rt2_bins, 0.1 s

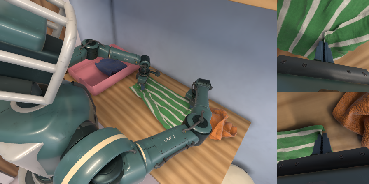R 649 -211 780, 14 3 -99, 0 -100 -3, 3. L 565 111 778, 0 1 -100, -92 -40 0, 3. Base. Camera 29 -351 1475, 50 47 -72, 70 -72 2

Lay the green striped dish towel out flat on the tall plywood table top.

0 128 128 128 128 128 128 255 128 128 128 128 128 128 250 128 128 128
